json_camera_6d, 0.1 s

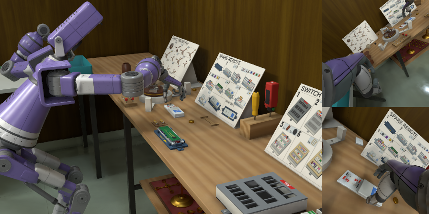R 65 -41 1959, 4 94 33, 95 -14 27, 67, tips 15 6 125, 23 88 125, 6 88 125, -10 41 65. L -553 -261 2252, 3 94 33, -96 12 -25, 8, tips 18 -30 106, 18 -64 108, 6 -43 74, -10 -41 66. Base. Camera 696, -3 -94 -34
{"right": {"position": [0.065, -0.041, 1.959], "rotation": [-0.295, -0.307, 0.905, 0.955, -0.135, 0.265], "gripper": 0.067, "thumb": [0.015, 0.006, 0.125], "index": [0.023, 0.088, 0.125], "middle": [0.006, 0.088, 0.125], "ring": [-0.010, 0.041, 0.065]}, "left": {"position": [-0.553, -0.261, 2.252], "rotation": [0.280, 0.311, -0.908, -0.959, 0.122, -0.254], "gripper": 0.008, "thumb": [0.018, -0.030, 0.106], "index": [0.018, -0.064, 0.108], "middle": [0.006, -0.043, 0.074], "ring": [-0.010, -0.041, 0.066]}, "base": [0.000, 0.000, 0.000]}

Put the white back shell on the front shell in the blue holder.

{"right": {"position": [0.067, -0.032, 1.976], "rotation": [-0.295, -0.309, 0.904, 0.954, -0.141, 0.263], "gripper": 0.068, "thumb": [0.015, 0.005, 0.125], "index": [0.023, 0.087, 0.125], "middle": [0.006, 0.088, 0.125], "ring": [-0.010, 0.041, 0.065]}, "left": {"position": [-0.553, -0.261, 2.252], "rotation": [0.280, 0.310, -0.909, -0.959, 0.123, -0.254], "gripper": 0.008, "thumb": [0.018, -0.030, 0.106], "index": [0.017, -0.064, 0.108], "middle": [0.006, -0.043, 0.075], "ring": [-0.010, -0.040, 0.065]}, "base": [0.000, 0.000, 0.000]}
